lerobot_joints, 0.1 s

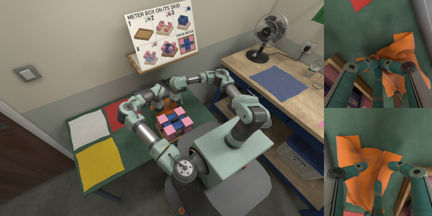R joints 86 21 -94 89 115 -101 -54, 533 -75 49, 3 -1 -100, -90 44 -3, 47, tips 0 -32 147, 27 16 147, -27 16 147. L joints 96 19 -110 90 -112 84 43, 538 72 50, 6 1 -100, 100 -5 6, 2, tips 0 12 145, 6 -4 143, -7 -4 143. Torso joints 322. Base. Camera -51 368 993, 51 -29 -81, -50 -87 0
{"right_j1.pos": 85.9, "right_j2.pos": 21.0, "right_j3.pos": -94.4, "right_j4.pos": 89.2, "right_j5.pos": 115.1, "right_j6.pos": -100.7, "right_j7.pos": -54.3, "right_grip.pos": 33, "right_thumb_x.pos": 0.0, "right_thumb_y.pos": -32.1, "right_thumb_z.pos": 146.9, "right_index_x.pos": 27.4, "right_index_y.pos": 15.8, "right_index_z.pos": 146.7, "right_middle_x.pos": -27.1, "right_middle_y.pos": 15.8, "right_middle_z.pos": 146.8, "left_j1.pos": 96.0, "left_j2.pos": 18.7, "left_j3.pos": -110.3, "left_j4.pos": 89.6, "left_j5.pos": -112.1, "left_j6.pos": 83.9, "left_j7.pos": 43.4, "left_grip.pos": 1, "left_thumb_x.pos": 0.0, "left_thumb_y.pos": 11.5, "left_thumb_z.pos": 144.6, "left_index_x.pos": 6.1, "left_index_y.pos": -3.6, "left_index_z.pos": 142.9, "left_middle_x.pos": -7.5, "left_middle_y.pos": -3.8, "left_middle_z.pos": 143.1, "t1.pos": 322.1, "forward.pos": 0.0, "left.pos": 0.0, "turn_left.pos": 0.0}

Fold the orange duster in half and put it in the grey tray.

{"right_j1.pos": 86.0, "right_j2.pos": 21.2, "right_j3.pos": -94.7, "right_j4.pos": 89.0, "right_j5.pos": 115.8, "right_j6.pos": -100.6, "right_j7.pos": -52.8, "right_grip.pos": 33, "right_thumb_x.pos": 0.0, "right_thumb_y.pos": -32.2, "right_thumb_z.pos": 146.9, "right_index_x.pos": 27.5, "right_index_y.pos": 16.0, "right_index_z.pos": 146.6, "right_middle_x.pos": -27.3, "right_middle_y.pos": 15.8, "right_middle_z.pos": 146.7, "left_j1.pos": 96.0, "left_j2.pos": 18.7, "left_j3.pos": -110.3, "left_j4.pos": 89.6, "left_j5.pos": -112.1, "left_j6.pos": 83.9, "left_j7.pos": 43.4, "left_grip.pos": 12, "left_thumb_x.pos": 0.0, "left_thumb_y.pos": -9.5, "left_thumb_z.pos": 131.9, "left_index_x.pos": -17.7, "left_index_y.pos": 9.5, "left_index_z.pos": 122.9, "left_middle_x.pos": 17.4, "left_middle_y.pos": 10.2, "left_middle_z.pos": 123.2, "t1.pos": 322.1, "forward.pos": 0.0, "left.pos": 0.1, "turn_left.pos": 0.0}
